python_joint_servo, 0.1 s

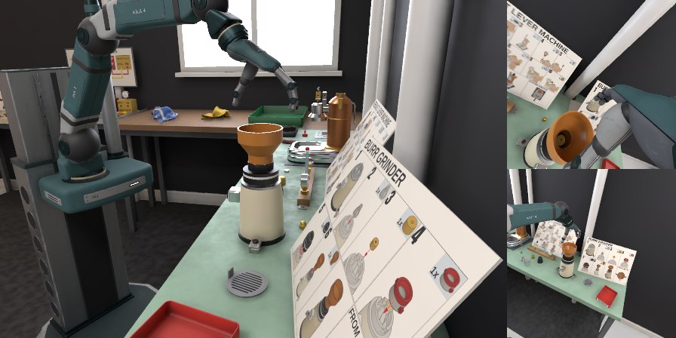R joints -11 22 66 55 0, 672 131 1111, 0 0 -100, 98 19 0, 96, tips 16 -22 117, 21 116 118, 4 117 119. Torso joints 484. Base. Camera 1123 -459 1225, -60 73 -33, 78 63 -2
arm.servo_j([-0.187, 0.378, 1.155, 0.966, -0.002])
arm.gripper.move(0.096)
arm.move_thumb(0.016, -0.022, 0.117)
arm.move_index(0.021, 0.116, 0.118)
arm.move_middle(0.004, 0.117, 0.119)
torso.move(0.484)
base.move(0.000, 0.000, 0.000)

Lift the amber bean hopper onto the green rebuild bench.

arm.servo_j([-0.183, 0.344, 1.267, 0.890, -0.005])
arm.move_index(0.021, 0.115, 0.119)
arm.move_middle(0.004, 0.116, 0.119)
